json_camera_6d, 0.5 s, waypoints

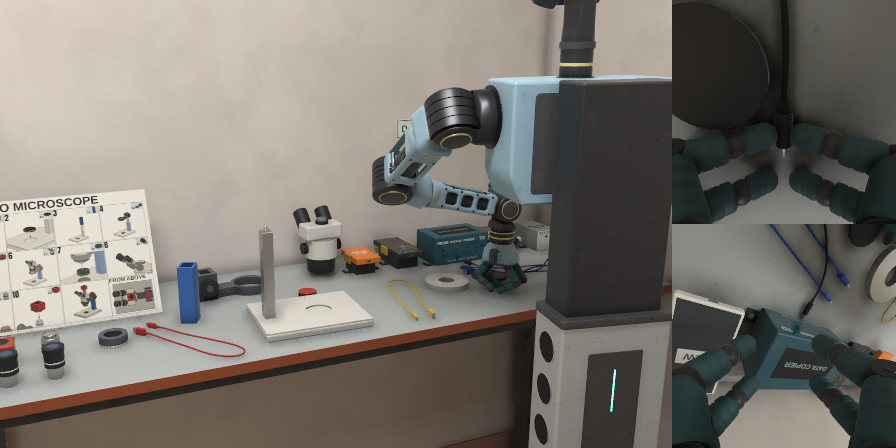R 455 -54 1974, -40 91 12, -59 -16 -79, 42, tips 19 -29 131, 19 29 131, -19 29 131, -19 -29 131. L 403 173 1756, 0 97 24, 78 15 -61, 7, tips 19 11 109, 19 -12 109, -19 -12 109, -19 12 109. Base. Camera 607, -1 -97 -25
{"right": {"position": [0.455, -0.054, 1.974], "rotation": [0.702, 0.383, -0.601, -0.591, -0.157, -0.791], "gripper": 0.042, "thumb": [0.019, -0.029, 0.131], "index": [0.019, 0.029, 0.131], "middle": [-0.019, 0.029, 0.131], "ring": [-0.019, -0.029, 0.131]}, "left": {"position": [0.403, 0.173, 1.756], "rotation": [0.627, -0.190, 0.755, 0.779, 0.147, -0.610], "gripper": 0.007, "thumb": [0.019, 0.011, 0.109], "index": [0.019, -0.012, 0.109], "middle": [-0.019, -0.012, 0.109], "ring": [-0.019, 0.012, 0.109]}, "base": [0.000, 0.000, 0.000]}

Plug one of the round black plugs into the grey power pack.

{"right": {"position": [0.455, -0.054, 1.974], "rotation": [0.701, 0.383, -0.601, -0.591, -0.159, -0.791], "gripper": 0.042, "thumb": [0.019, -0.029, 0.131], "index": [0.019, 0.029, 0.131], "middle": [-0.019, 0.029, 0.131], "ring": [-0.019, -0.029, 0.131]}, "left": {"position": [0.402, 0.174, 1.756], "rotation": [0.627, -0.187, 0.756, 0.779, 0.147, -0.610], "gripper": 0.004, "thumb": [0.019, 0.009, 0.108], "index": [0.019, -0.009, 0.107], "middle": [-0.019, -0.006, 0.107], "ring": [-0.019, 0.006, 0.107]}, "base": [0.000, 0.000, 0.000]}
